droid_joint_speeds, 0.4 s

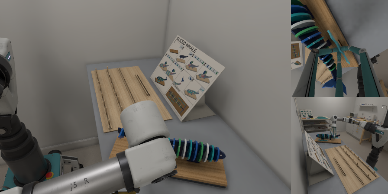R joints 128 86 -113 89 -68 83 1, 531 -440 915, 19 36 -91, -98 1 -20, 2, tips 0 -7 198, 10 4 199, -4 1 198. Torso joints 226. Base. Camera 386 -779 1429, 29 76 -59, 95 -32 5

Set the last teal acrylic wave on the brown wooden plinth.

[0.01, -0.09, 0.00, 0.02, -0.13, 0.07, 0.15, 1.00, 0.000, 0.000, 0.000, 0.000, 0.000, 0.000, 0.000, 0.000, 0.000, 0.000, 0.000, 0.000, 0.000]
